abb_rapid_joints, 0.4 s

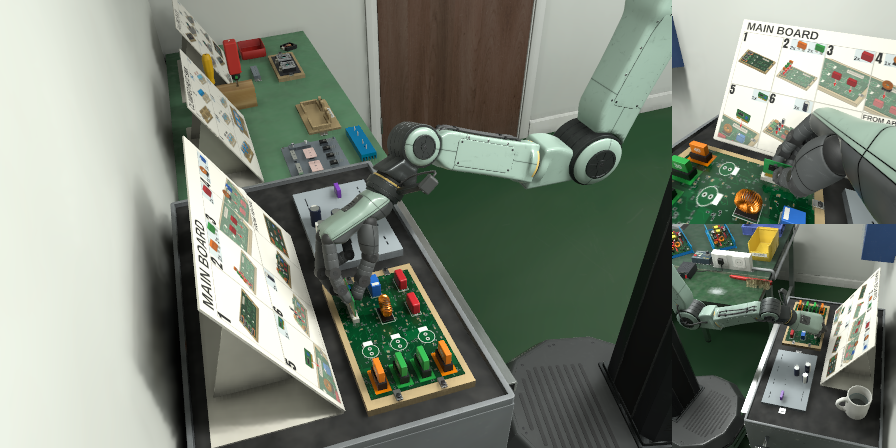R joints -13 13 99 22 -65 11, 648 251 41, 3 48 -88, 98 17 12, 0, tips 20 47 148, 30 65 150, 8 65 149, -14 52 68. Torso joints 778. Camera 639 934 710, 2 -79 -61, -100 3 -8
MoveAbsJ [-13.1,12.6,98.9,21.6,-64.7,10.6], vmax, fine, tool0;
g_MoveTo 0.0;
Set_thumb [19.6,46.7,148.2];
Set_index [30.3,65.2,149.9];
Set_middle [8.1,65.3,149.3];
Set_ring [-13.6,52.0,67.7];
Set_torso [777.8];

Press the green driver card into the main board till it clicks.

MoveAbsJ [-13.2,12.5,97.6,21.6,-63.7,10.2], vmax, fine, tool0;
Set_thumb [22.6,74.9,136.2];
Set_index [27.5,50.2,143.9];
Set_middle [7.1,52.3,143.3];
Set_ring [-13.6,52.1,67.7];
